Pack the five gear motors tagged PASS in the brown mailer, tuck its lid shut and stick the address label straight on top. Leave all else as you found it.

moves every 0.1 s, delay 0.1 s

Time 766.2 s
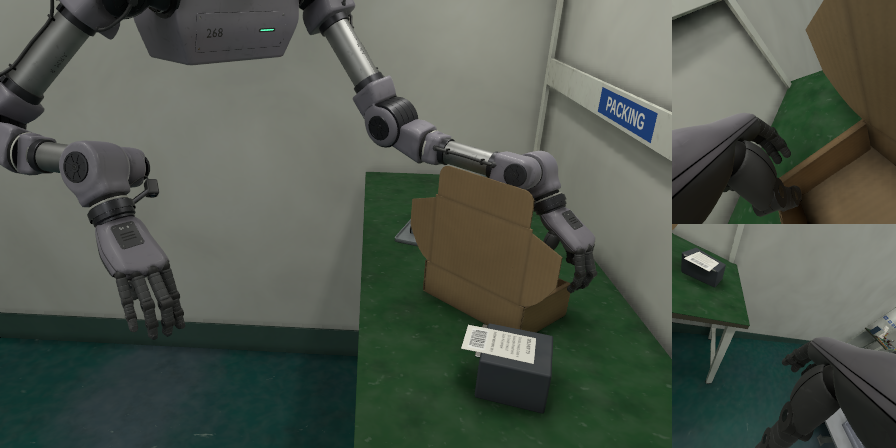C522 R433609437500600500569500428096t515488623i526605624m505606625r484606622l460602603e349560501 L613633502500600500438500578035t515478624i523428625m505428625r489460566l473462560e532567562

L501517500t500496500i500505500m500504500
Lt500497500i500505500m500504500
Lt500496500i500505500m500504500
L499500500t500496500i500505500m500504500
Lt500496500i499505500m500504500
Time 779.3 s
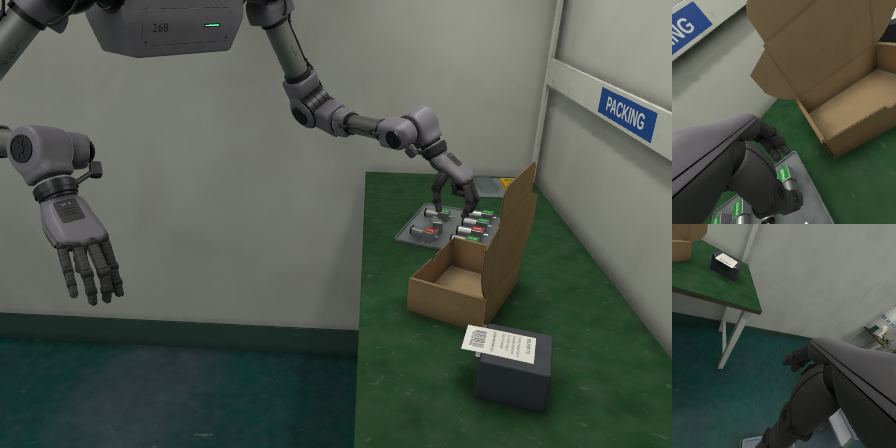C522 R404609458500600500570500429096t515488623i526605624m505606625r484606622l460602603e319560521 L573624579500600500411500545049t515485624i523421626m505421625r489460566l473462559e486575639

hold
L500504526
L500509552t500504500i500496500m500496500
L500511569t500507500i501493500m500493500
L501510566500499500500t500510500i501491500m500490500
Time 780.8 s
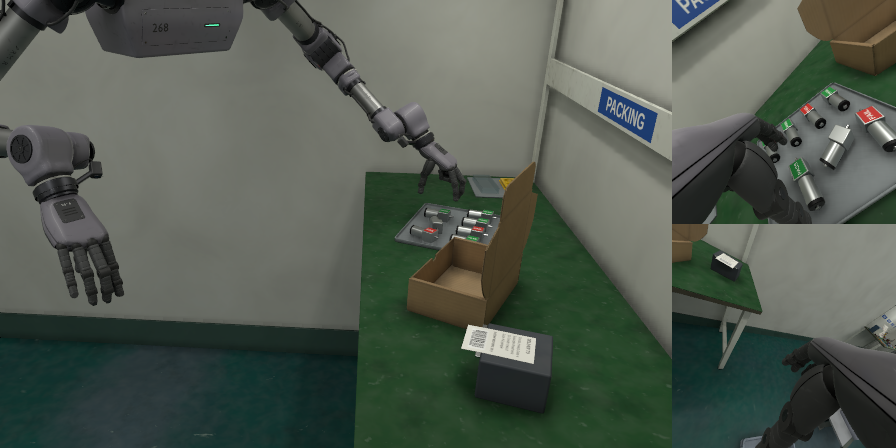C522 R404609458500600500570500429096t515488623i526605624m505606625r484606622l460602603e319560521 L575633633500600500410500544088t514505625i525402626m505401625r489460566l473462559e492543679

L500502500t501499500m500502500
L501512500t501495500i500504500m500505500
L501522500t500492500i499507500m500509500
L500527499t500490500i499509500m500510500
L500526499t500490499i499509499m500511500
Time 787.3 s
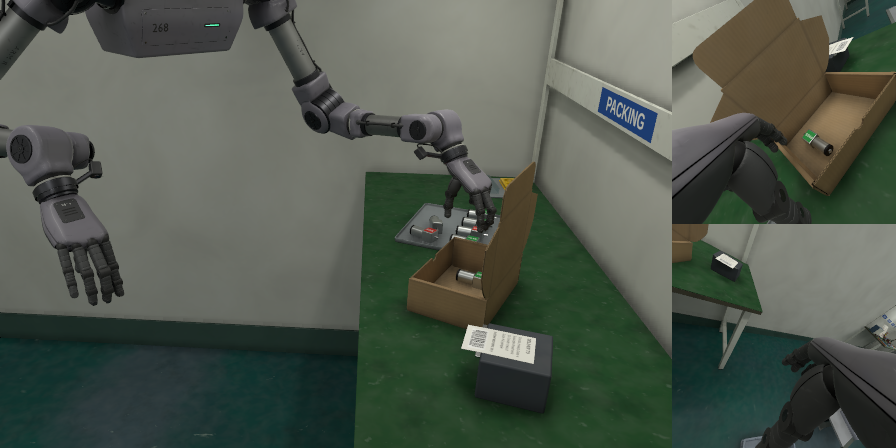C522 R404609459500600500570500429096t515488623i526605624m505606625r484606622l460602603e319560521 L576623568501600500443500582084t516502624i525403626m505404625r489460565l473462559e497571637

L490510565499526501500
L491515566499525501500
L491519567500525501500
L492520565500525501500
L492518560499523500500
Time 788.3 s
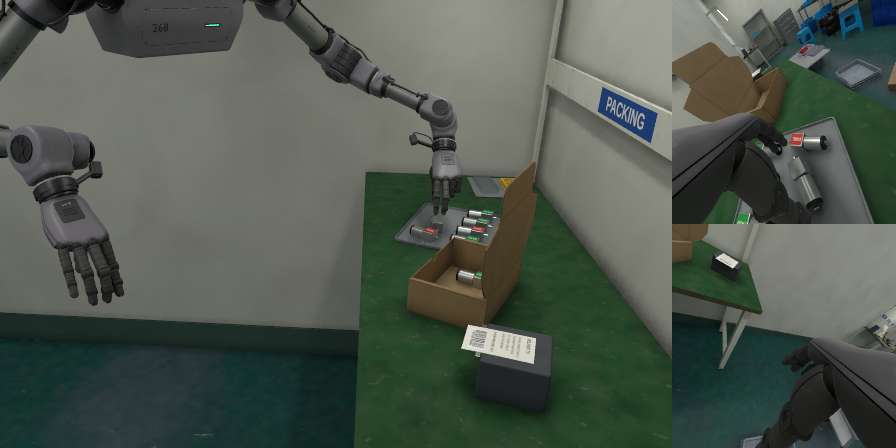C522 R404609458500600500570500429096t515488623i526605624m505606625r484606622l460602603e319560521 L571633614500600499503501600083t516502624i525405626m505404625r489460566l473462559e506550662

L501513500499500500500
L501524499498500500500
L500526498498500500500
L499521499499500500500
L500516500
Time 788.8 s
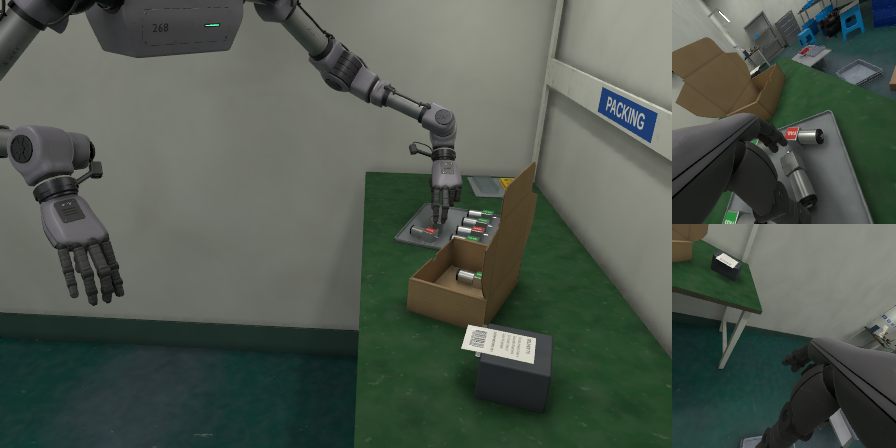C522 R404609458500600500570500429096t515488623i526605624m505606625r484606622l460602603e319560521 L571642614500600497503503600083t516502624i525405626m505404625r489460566l473462559e506556654

L501512501
L500507500
L500503500500500500500
hold
hold
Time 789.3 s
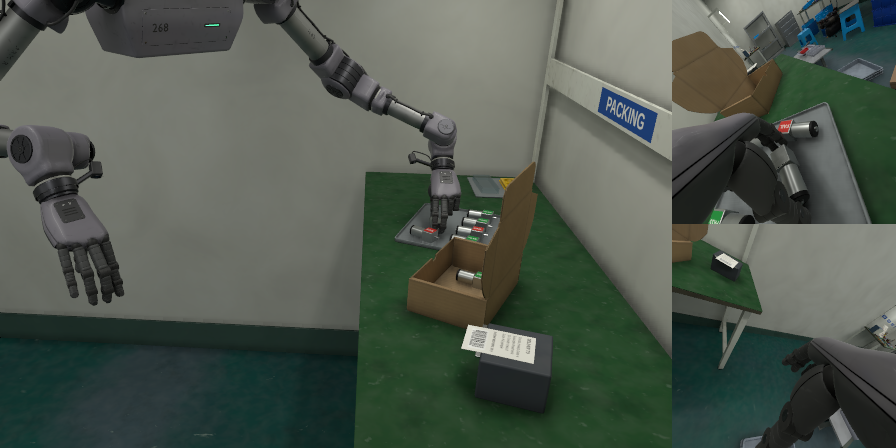C522 R404609459500600500570500429096t515488623i526605624m505606625r484606622l460602603e319560521 L571646614500600496503504600083t516502624i525405626m505404625r489460566l473462559e507558651

Lt499497500i500501500m500501500
Lt499494500i500504500m500505500
Lt500491500i499507500m500508500
Lt500490500i499510500m500510500
Lt500501500i499510500m500511500
Lt500492500i500502500m500503499
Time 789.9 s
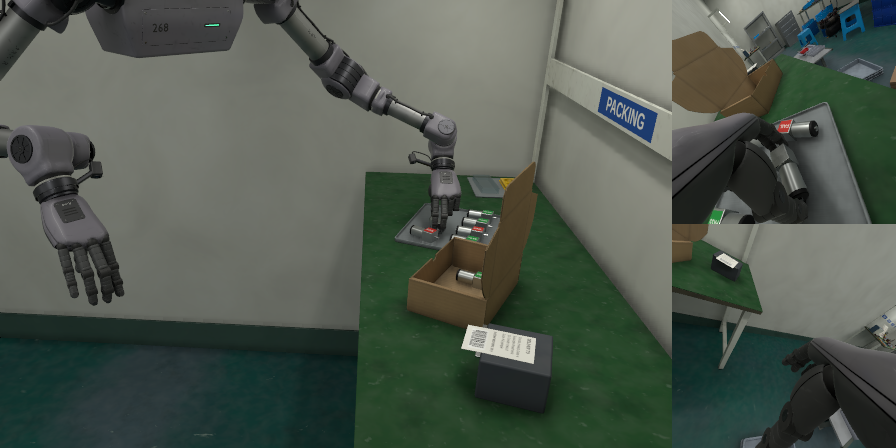C522 R404609458500600500570500429096t515488623i526605624m505606625r484606622l460602603e319560521 L571646614500600497503503600070t515496624i524411626m505411626r489460566l473462559e507558651

Lt502473498i500507500m500508498r500500498l500500498
Lt503456493i499513499m500513497r500500497
Lt503455491i499519499m500519497r500500497l500500497
L500500500t504456490i498523498m500523496r500500497
Li498524498r500500497l500500498
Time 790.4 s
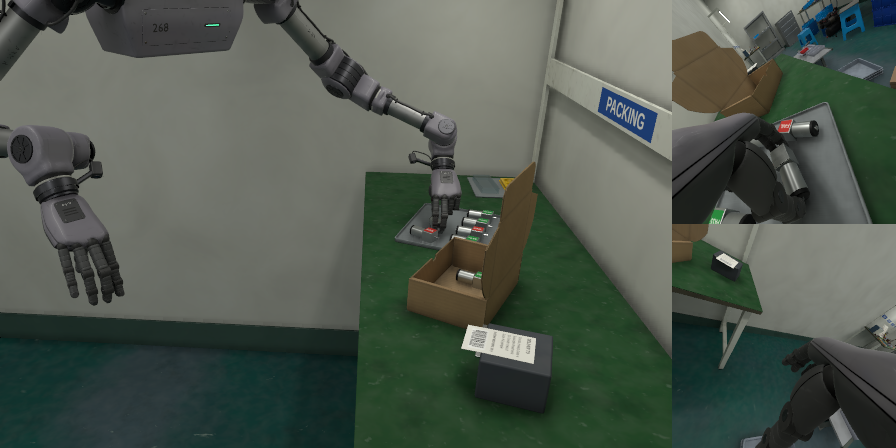C522 R404609459500600500570500429096t515488623i526605624m505606625r484606622l460602603e319560521 L572646614500600497503503600064t513491624i524411625m505412625r489460563l473462556e507558651

Lr500500497l500500498
Lr500499497l500500498
hold
Lt506458490r500499497l500499498
hold
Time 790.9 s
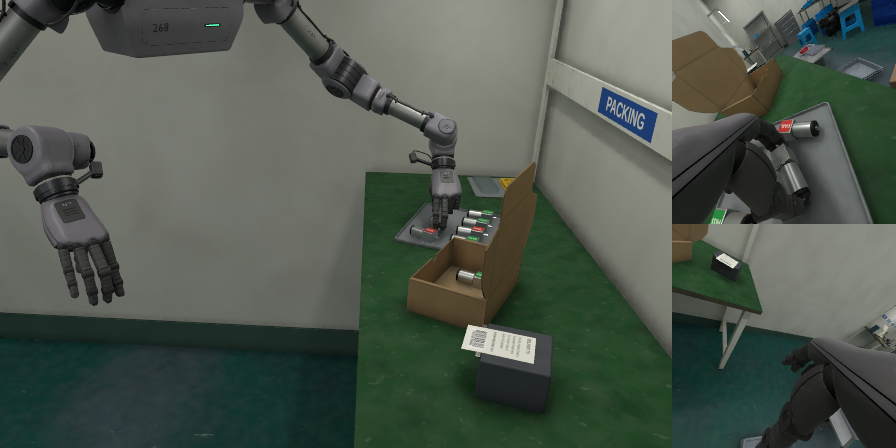C522 R404609459500600500570500429096t515488623i526605624m505606625r484606622l460602603e319560521 L572646614500600497503503600064t513491624i524412625m505412625r488459558l473462554e507558651

L499499500
L499485500t507458490r500499499l500499499
L500469498499499500500
L502460489500495500500
L502462475500491500500
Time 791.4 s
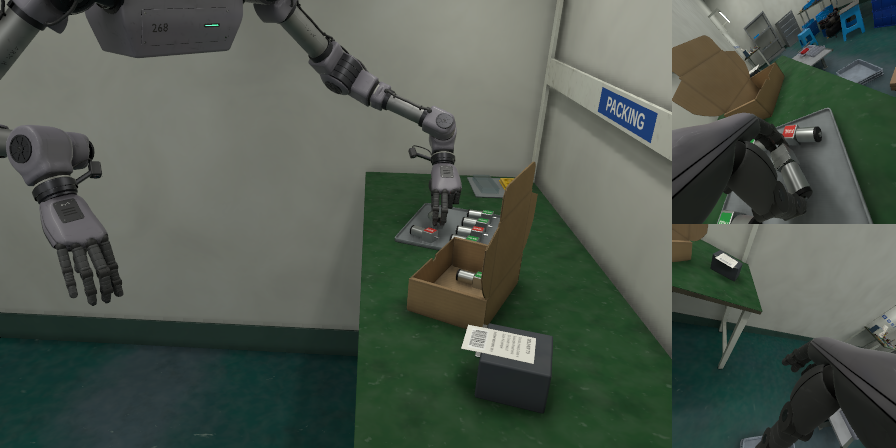C522 R404609459500600500570500429096t515488623i526605624m505606625r484606622l460602603e319560521 L572638613500600497502503600064t516492625i524412626m505413625r488458556l472461552e506552660

L501473455499485500500
L502483443499481500500
L503488436499478500500t503458490i498523498r500499500l500499499
L505488435499478500500
L505488434499477500500
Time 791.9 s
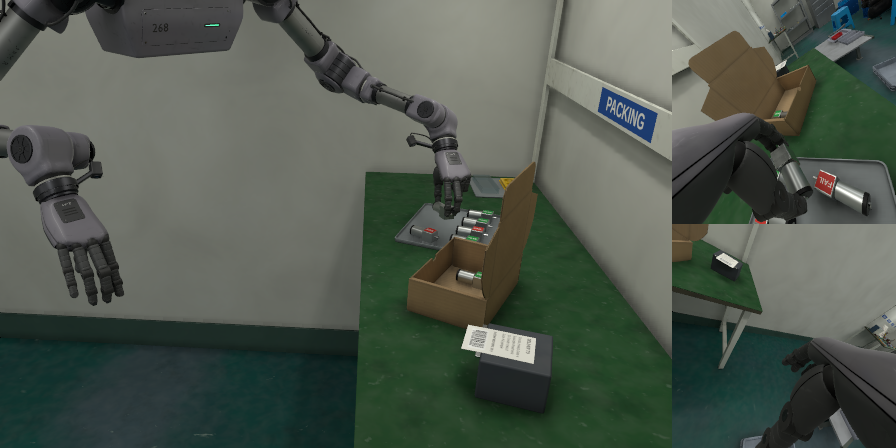C522 R404609459500600500570500429096t515488623i526605624m505606625r484606622l460602603e319560521 L572626588501600497471503596064t516492625i524412626m505413625r488457556l472460551e500562653

L505489436500478500500
L504491436500478499500
L505494434500477499500
L504500434500477500500
L504506434501477500500
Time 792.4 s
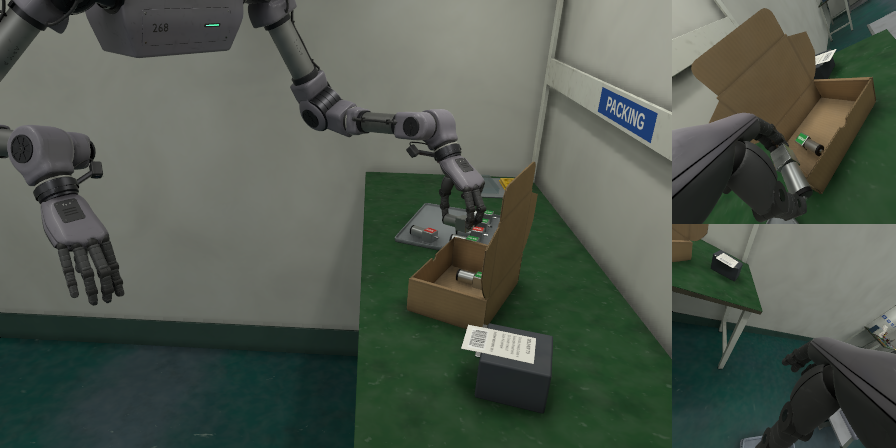C522 R404609459500600500570500429096t515488623i526605624m505606625r484606622l460602603e319560521 L574622555502600497436504577064t516492625i524412626m505413625r488457556l472460551e490578617

L504511435501477500500
L503513439500479500500
L501509460500487500500
hold
hold
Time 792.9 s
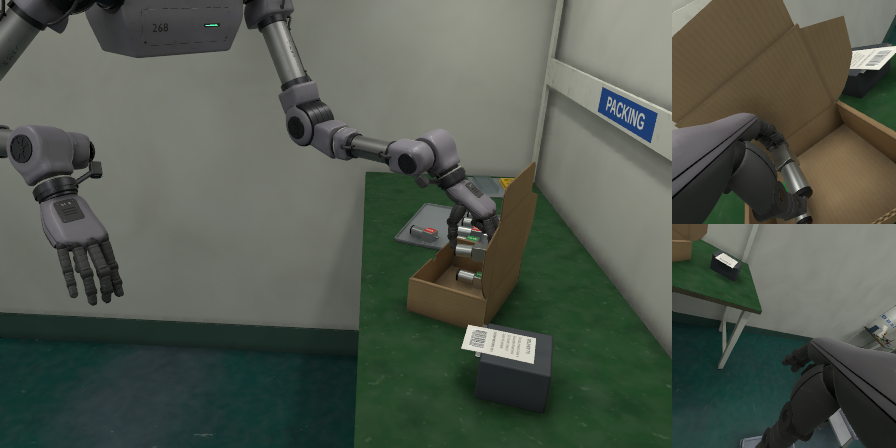C522 R404609458500600500570500429096t515488623i526605624m505606625r484606622l460602603e319560521 L574626528502600498415503553064t516492625i524412626m505413625r488457556l472460551e487575589

Lt502458490
hold
L500500499
L500509500500502499500
L500524501500504499500
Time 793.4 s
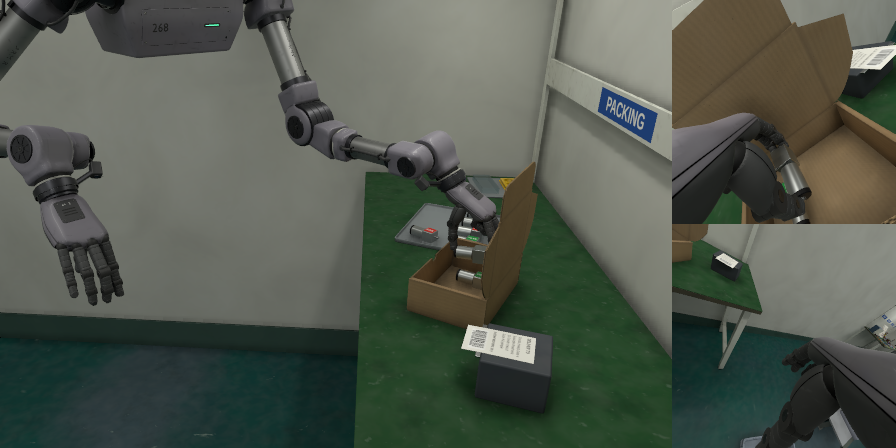C522 R404609459500600500570500429096t515488623i526605624m505606625r484606622l460602603e319560521 L574627528503600498415504553064t514491625i524412626m505413625r488457556l472460551e486575589

L500536503500506500500
L501537504500506500500
L502531503500504500500t505458490
L502524503500502500500
L502515503
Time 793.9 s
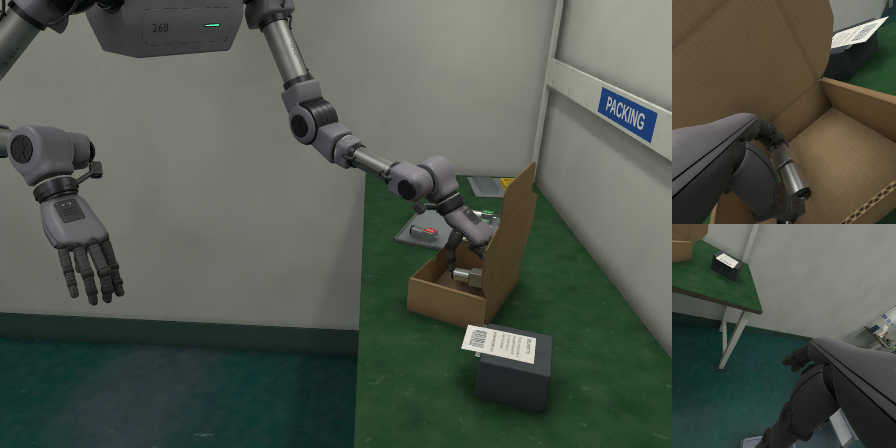C522 R404609459500600500570500429096t515488623i526605624m505606625r484606622l460602603e319560521 L575643530503600498420503560064t514491625i524412626m505413625r488457556l472460551e490573588

L501506502
hold
hold
hold
Lt502478498i499511500m500511499
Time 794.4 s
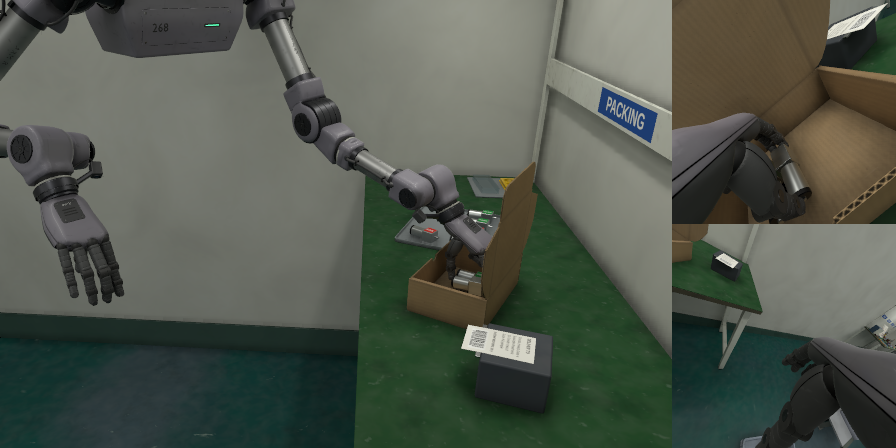C522 R404609459500600500570500429096t515488623i526605624m505606625r484606622l460602603e319560521 L575646530503600498420503560064t514492625i524412626m505413625r488457556l472460551e490573588

L500500500t500501500i500501500m500501500
L500499500i500499500m500499500
L500498500
L500494500t500499500i500499500m500499500
L500488500t501500500i500499500m500499500
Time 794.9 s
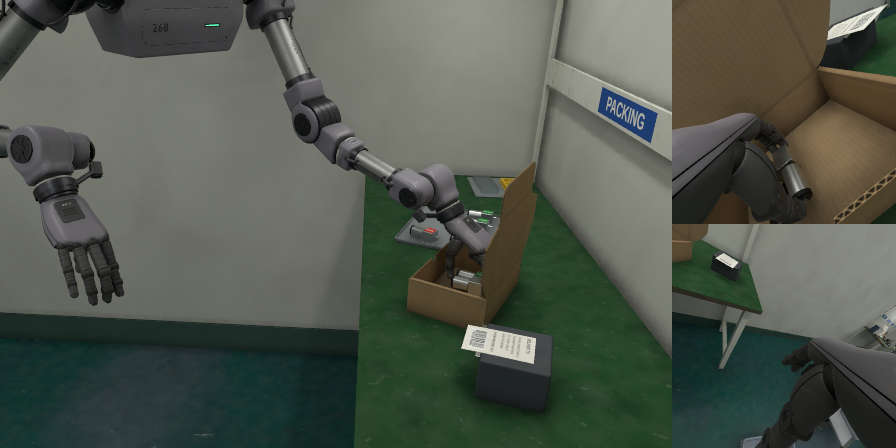C522 R404609459500600500570500429096t515488623i526605624m505606625r484606622l460602603e319560521 L575645530503600498420503560069t514494624i524410626m505411625r488457556l472460551e490573588

L500470500t500504500i500495500m500495500
L500455503t501508500i501492500m500492500r500502504l500501504
L502450514500499500500t501509500i501491500m500490500r500501505
L504461528500498501500t501508500i501493500m500491500r500501505l500501504
L507475545501497501500t500504500i500495500m500496500r500501505l500501504
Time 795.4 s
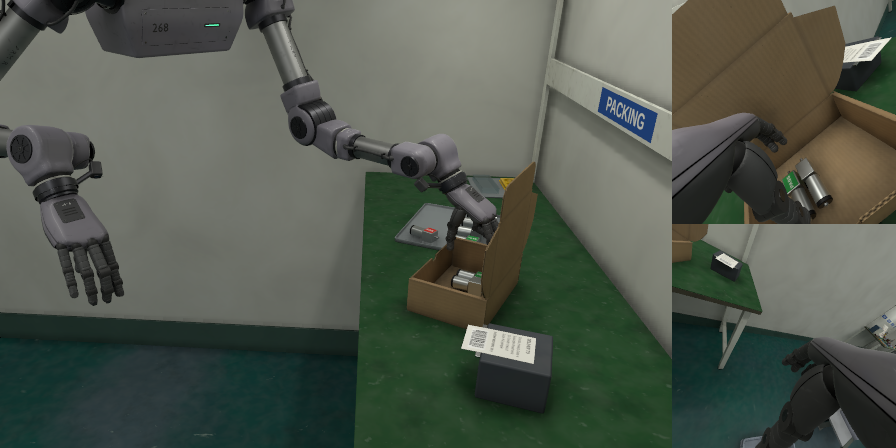C522 R404609458500600500570500429096t515488623i526605624m505606625r484606622l460602603e319560521 L576625536503600498419504559090t515504624i525399626m505400626r488458561l473461555e488577597

L508487556501497501500i500499500r500501504l500501504
L508499561501496501500i500501500m500502500r500501504l500501504
L508505562500496501500i500501500l500501502
L508512560500496502500m500502500
L509517558501496501500i500496499
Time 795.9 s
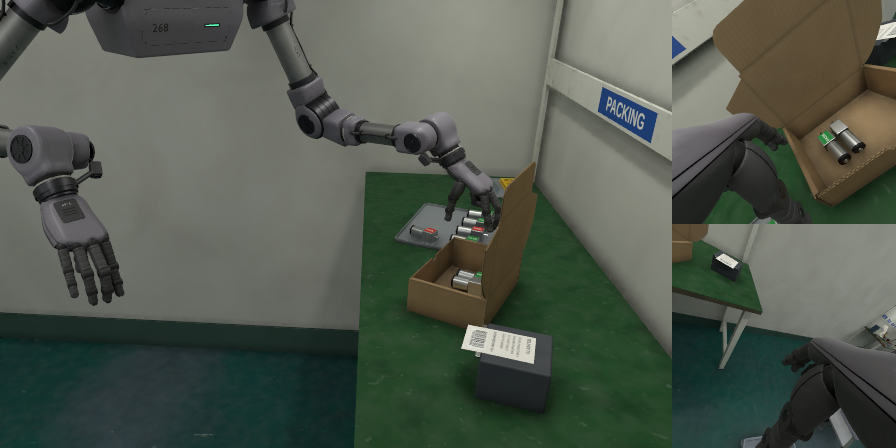C522 R404609459500600500570500429096t515488623i526605624m505606625r484606622l460602603e319560521 L581624566501600499416502554089t515506625i525403627m505400626r489460566l473462559e492576624

L509522559501495501500i500499499
L507521553500496501500
L504514535i500501499
L502506514500499500500
hold
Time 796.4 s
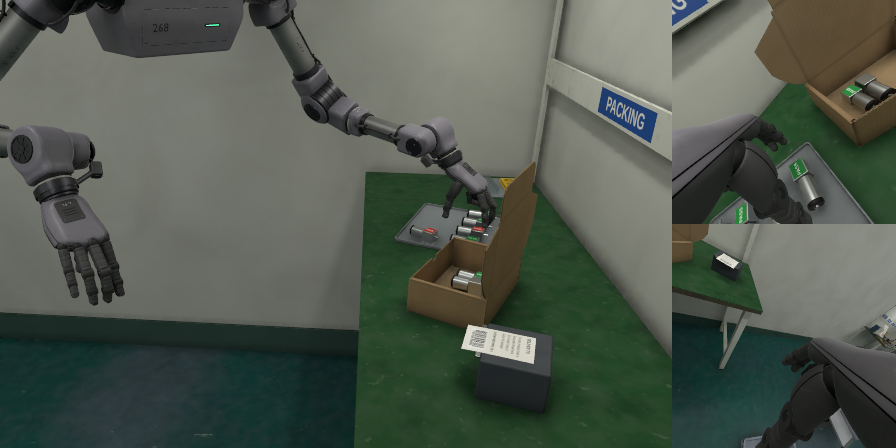C522 R404609459500600500570500429096t515488623i526605624m505606625r484606622l460602603e319560521 L585632587500600499413500549090t515506624i525402625m505401626r489460566l473463559e494572639

hold
L500521499t500499500i500502500m500501500
L500539498501499500500t500495500i499506500m500505500
L499538497t500492500i499508500m500508500
L500523498t500490500i499509500m500510500
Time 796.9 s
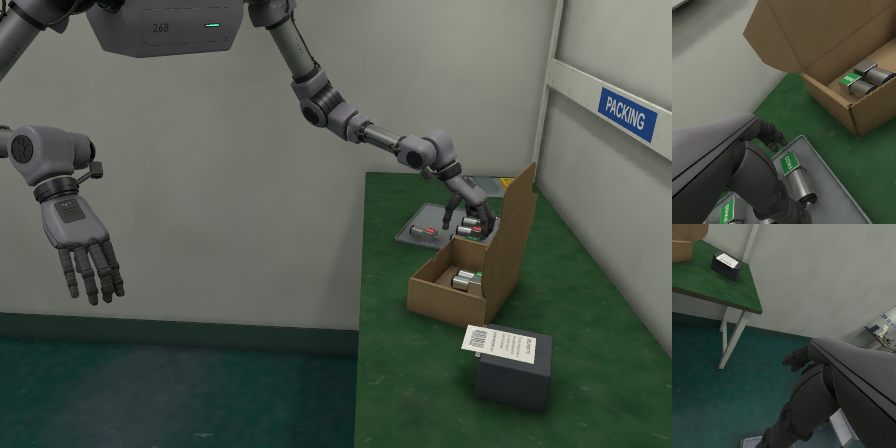C522 R404609458500600500570500429096t515488623i526605624m505606625r484606622l460602603e319560521 L584644586500600500412500548079t515501625i525408625m505406626r489460566l473463559e493574632

L501509501t500490500i499510500m500510500
Lt500489500i499510500m500510500
Lt500493500i500503500m500502499
Lt501476499i499510500m500509498r500500498l500500498
Lt502461494i499518499m500517497r500500497
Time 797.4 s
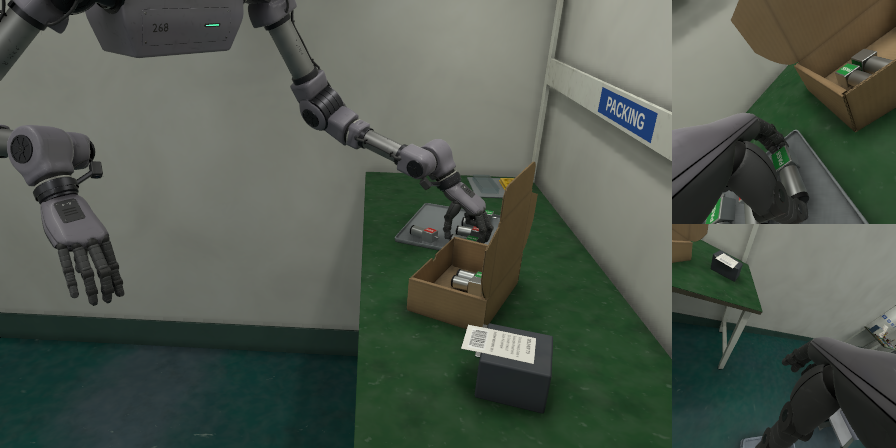C522 R404609458500600500570500429096t515488623i526605624m505606625r484606622l460602603e319560521 L585646586500600500412500548068t515495624i524413625m505412625r489460566l473463559e493575630

Lt503457492i498521498m500519496r500500497l500500497
Lt503456490i498523497m500521495r500500497
Lr500500497l500500498
Lr500500497l500500498
L500500501r500500497l500500498
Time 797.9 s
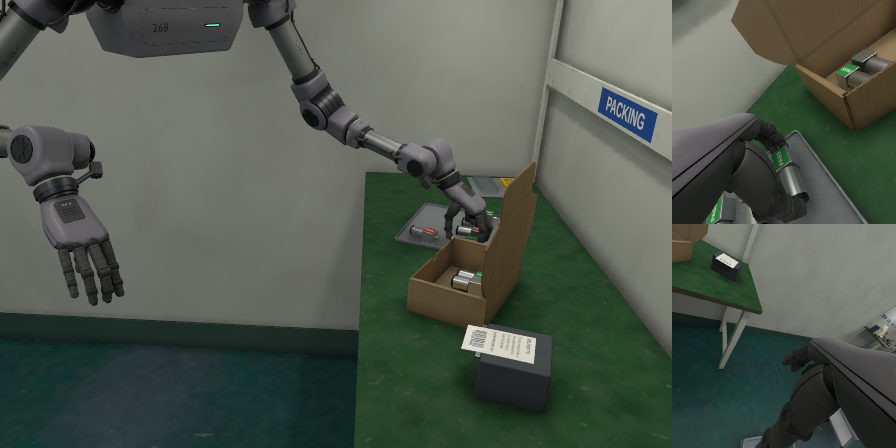C522 R404609458500600500570500429096t515488623i526605624m505606625r484606622l460602603e319560521 L585646586500600500412499548064t514493625i524414625m505414625r489459560l473463555e493575631

L500486501
L500470499r500499497l500499498
L499458491
L497457481
L493461465499501500500t506457490r500499499l500499499
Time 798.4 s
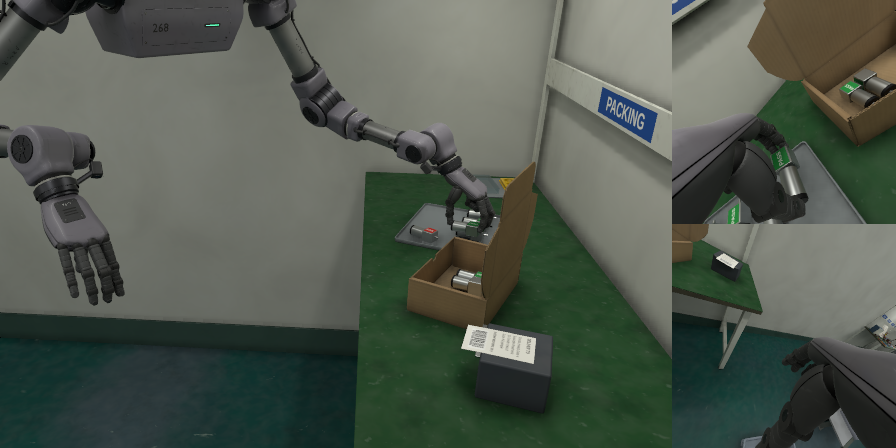C522 R404609459500600500570500429096t515488623i526605624m505606625r484606622l460602603e319560521 L584631583500600500412500548064t513493625i524414625m505414625r488459557l473462553e493574636

L491466451499502500500
L489472443500502500500
L489476442r500499500l500499499
L489485441500502500500
L489495439
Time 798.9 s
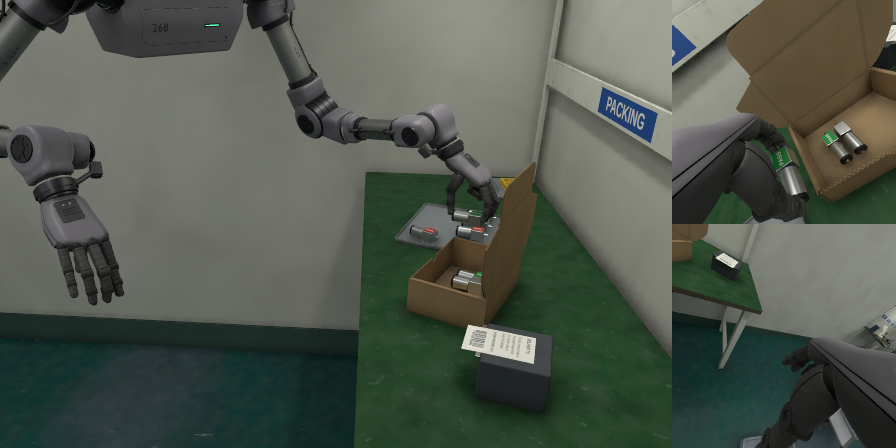C522 R404609459500600500570500429096t515488623i526605624m505606625r484606622l460602603e319560521 L577618555501600500414501551064t515493625i524414625m505414625r488457556l472460551e490578613

L488507439500502501500
L488516441
L488521441500502500500
L489520445
L492513465
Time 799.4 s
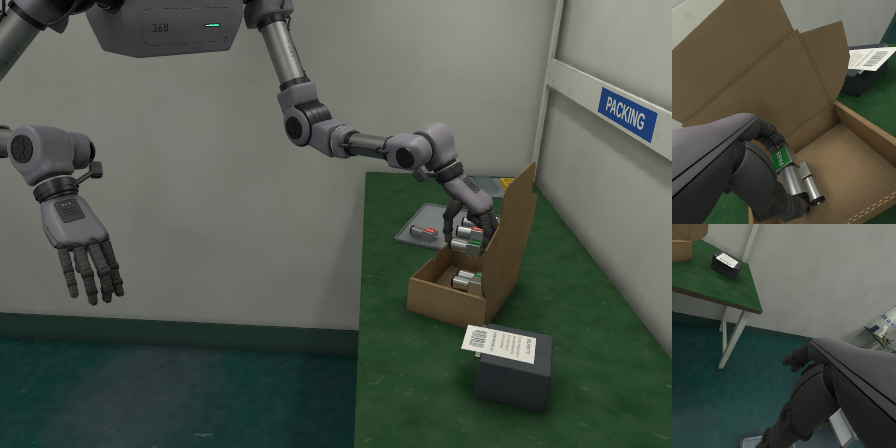C522 R404609458500600500570500429096t515488623i526605624m505606625r484606622l460602603e319560521 L570625525500600500415499553064t515493625i524414625m505414625r488457556l472460551e485574586

L497505487
hold
hold
hold
hold
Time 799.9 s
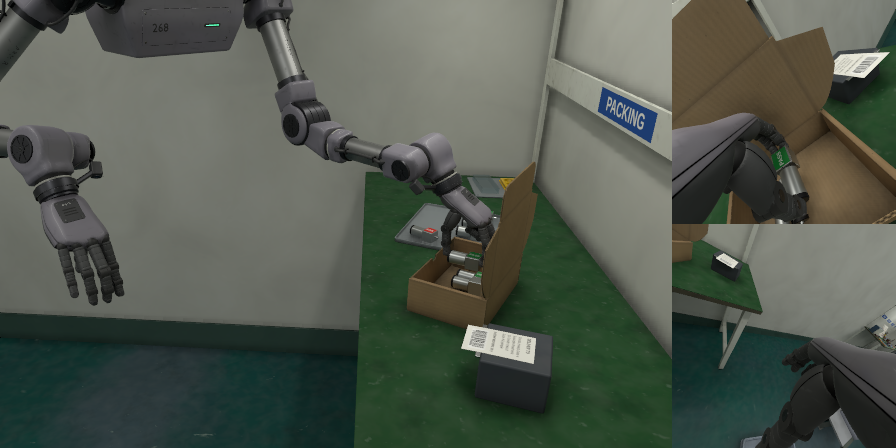C522 R404609458500600500570500429096t515488623i526605624m505606625r484606622l460602603e319560521 L569627521500600500415500553064t515493625i524414625m505414625r488457556l472460551e484574583

L500516500
L501532500
L500539500
L501535501
L502528502
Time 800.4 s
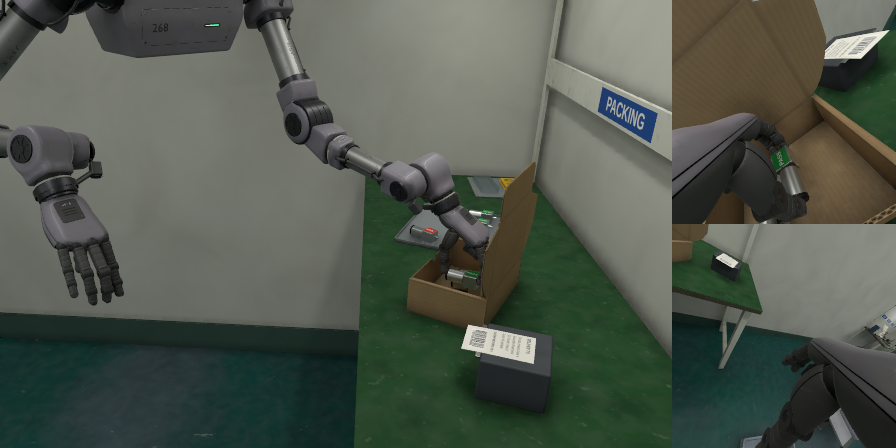C522 R404609459500600500570500429096t515488623i526605624m505606625r484606622l460602603e319560521 L570641522500600500415500553064t515493625i524414625m505414625r488457556l472460551e487572582

L502520503
L502510502
L501503501
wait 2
Lt502478498i499512500m500511499
Lt499500500i500501500m500501500
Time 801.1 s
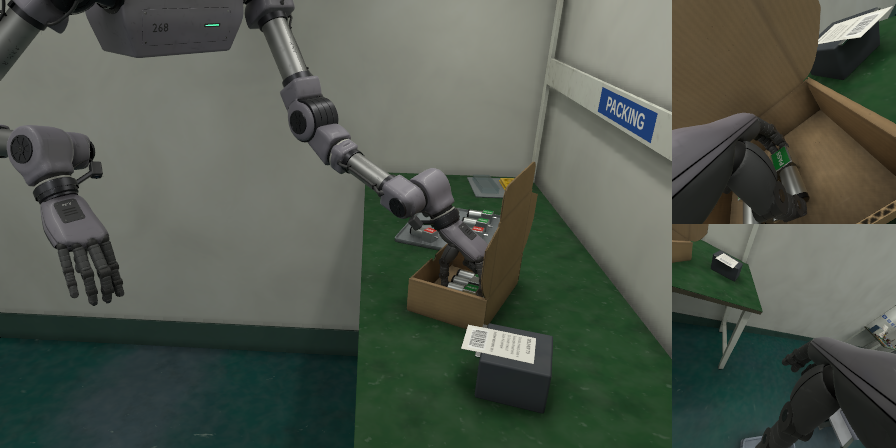C522 R404609458500600500570500429096t515488623i526605624m505606625r484606622l460602603e319560521 L570646522500600500415500553064t515493625i524414625m505414625r488457556l472460551e489571581

L500500501t500501500i500499500m500499500
L499499501
L499495501t500499500i500499500m500499500
L499488500t501500500i500499500m500499500
L500469500t500504500i500495500m500495500
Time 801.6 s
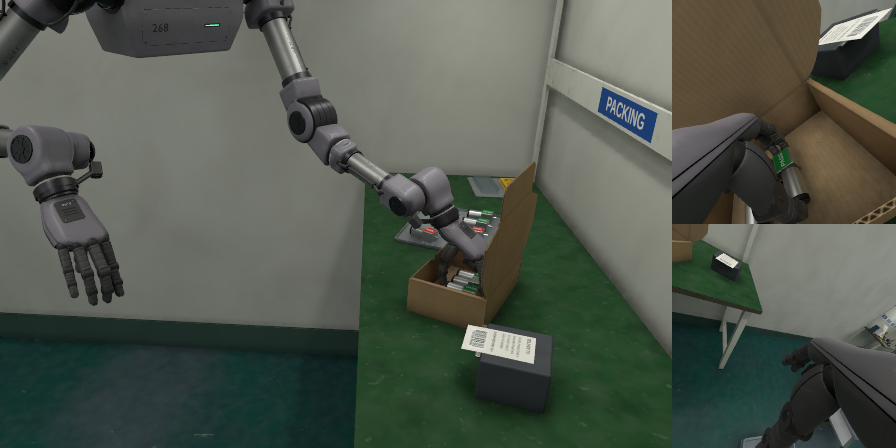C522 R404609459500600500570500429096t515488623i526605624m505606625r484606622l460602603e319560521 L570644523500600500415500553069t515496624i524412625m505411625r488457556l472460551e487572582

L501453502t500507500i501492500m500492500r500502504l500501504
L504451514t500508500i501490500m500490500r500503506
L508460529t500507500i501492500m500492500r500503507l500501505
L512476547500499500500t500503500i500497500m500496500r500501505l500501504
L515488557m500499500r500500504l500501504
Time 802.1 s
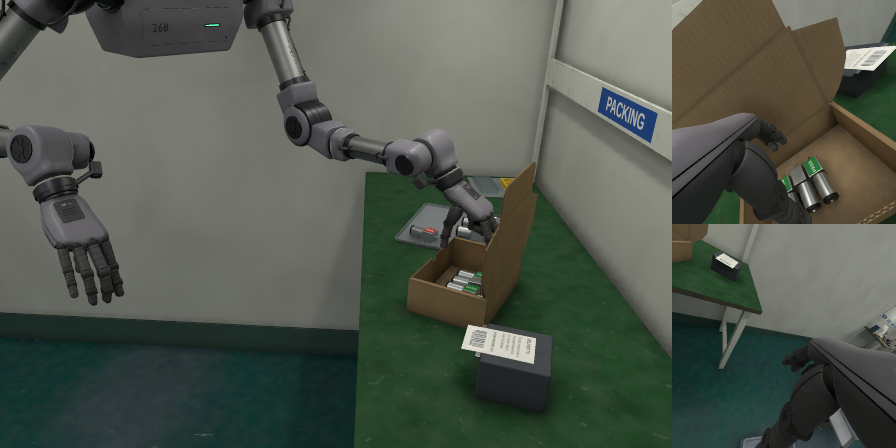C522 R404609458500600500570500429096t515488623i526605624m505606625r484606622l460602603e319560521 L573624533501600500415501553091t515506624i525400626m505400625r489460564l473461557e486576593

L516496562500499501500i500502500m500501500
L517496563500499501500i500501500
L517497561500498500500m500501500
L516500561
L516504560
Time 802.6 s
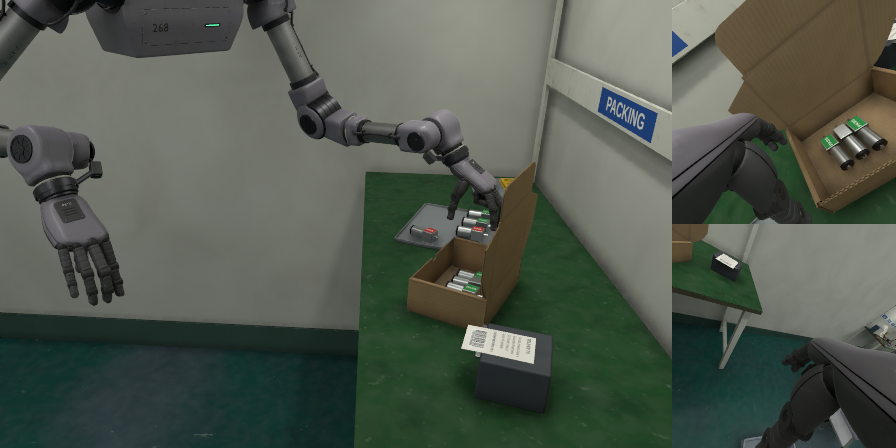C522 R404609458500600500570500429096t515488623i526605624m505606625r484606622l460602603e319560521 L583622564500600500414500551089t515505624i525401626m505401625r489460566l473462559e493576621

L516506561500499500500
L516510559500498500500
L516513561
L516514560500498500500
L516514560
